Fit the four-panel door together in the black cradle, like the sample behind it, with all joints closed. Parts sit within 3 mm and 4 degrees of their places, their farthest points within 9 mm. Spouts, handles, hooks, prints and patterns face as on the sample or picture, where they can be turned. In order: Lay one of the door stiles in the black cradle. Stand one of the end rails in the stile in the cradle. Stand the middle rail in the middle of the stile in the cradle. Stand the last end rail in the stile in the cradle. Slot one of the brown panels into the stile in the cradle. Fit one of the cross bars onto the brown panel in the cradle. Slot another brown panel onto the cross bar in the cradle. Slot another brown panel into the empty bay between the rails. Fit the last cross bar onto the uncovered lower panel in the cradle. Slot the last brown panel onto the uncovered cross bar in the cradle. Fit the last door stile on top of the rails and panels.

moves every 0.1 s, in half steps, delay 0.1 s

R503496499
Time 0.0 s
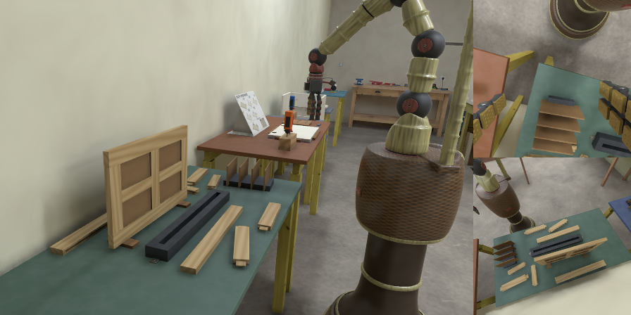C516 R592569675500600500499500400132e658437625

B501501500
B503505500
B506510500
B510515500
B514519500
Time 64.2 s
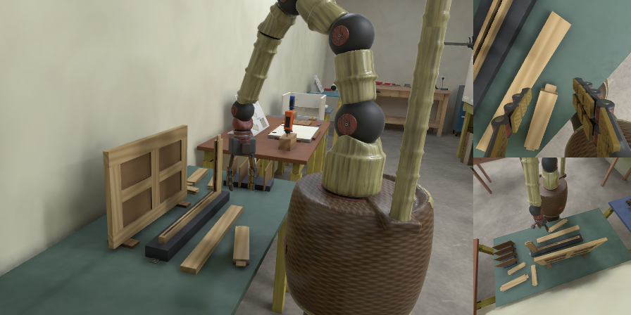C516 R509620564504598483597500524065e539462540

R509554445450536495500
R510560448455532498500
R509564454465524500500
R506562461480514500500
R502554470493506501500
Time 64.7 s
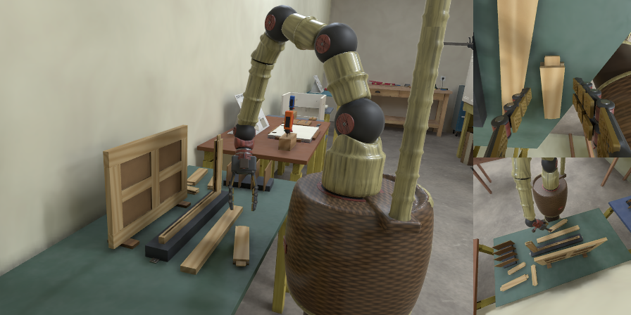C516 R511636551499585447600499498065e535482557

R502534481
hold
hold
hold
R502514496
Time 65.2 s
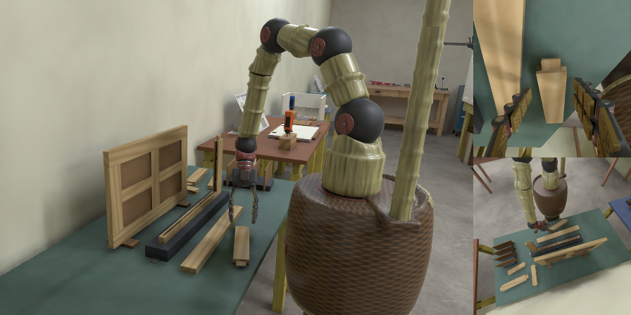C516 R511642548498584446600500496065e533485558

R501532492499500502500
R502536486
R503526484
hold
R502502495502500501500
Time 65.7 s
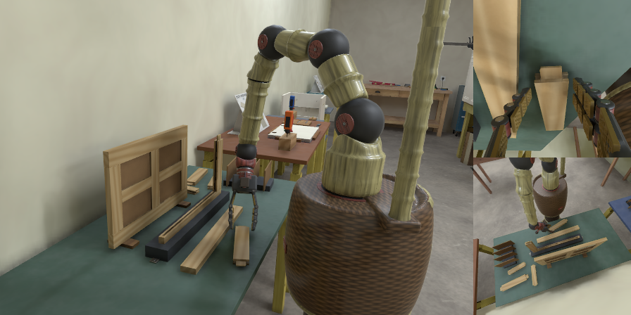C516 R511649546498584445600500497065e531491560

R501496498
R502496496500500500460
R501496498500500500460
R501498498500500500460
hold
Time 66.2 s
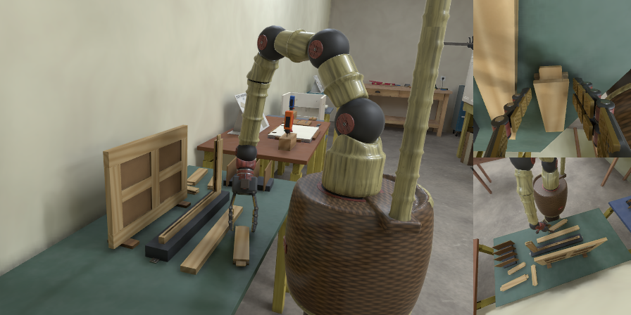C516 R511649546498584446600500497063e531491559

R503496499500500500460
R503496499500500500460
R503496499502500501490
R501496498500500500490
R501496498500500500490
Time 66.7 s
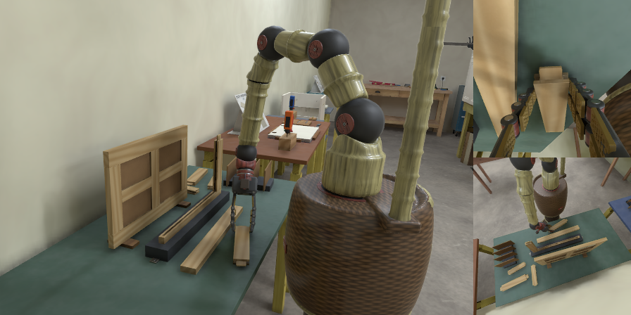C516 R511649546498584446600501496049e531491559

hold
hold
hold
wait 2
R501476498502498501500
R497452501506496501500
